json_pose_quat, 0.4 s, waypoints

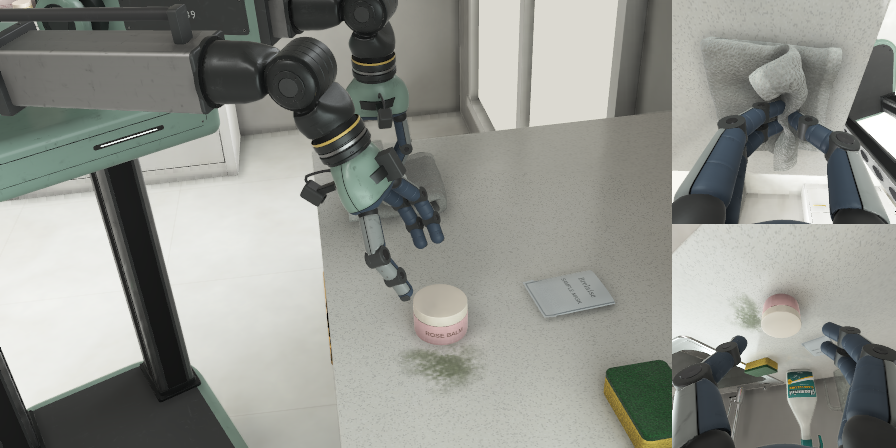R 640 326 93, 35 30 -89, -65 76 0, 83, tips 0 -51 146, 12 49 147, -12 50 147. L 372 449 46, -2 1 -100, -43 -90 0, 2, tips 0 12 145, 12 -6 147, -12 -7 146. Camera 1273 -81 641, -75 37 -55, 49 86 -9
{"right": {"position": [0.640, 0.326, 0.093], "rotation": [0.221, -0.334, 0.913, 0.082], "gripper": 0.083, "thumb": [0.000, -0.051, 0.146], "index": [0.012, 0.049, 0.147], "middle": [-0.012, 0.050, 0.147]}, "left": {"position": [0.372, 0.449, 0.046], "rotation": [0.002, -0.975, 0.221, 0.008], "gripper": 0.002, "thumb": [0.000, 0.012, 0.145], "index": [0.012, -0.006, 0.147], "middle": [-0.012, -0.007, 0.146]}}

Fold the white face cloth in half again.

{"right": {"position": [0.659, 0.335, 0.045], "rotation": [0.221, -0.330, 0.914, 0.081], "thumb": [0.000, -0.050, 0.146], "index": [0.012, 0.050, 0.147]}, "left": {"gripper": 0.021, "thumb": [0.000, 0.020, 0.146], "index": [0.012, -0.020, 0.147], "middle": [-0.012, -0.020, 0.147]}}
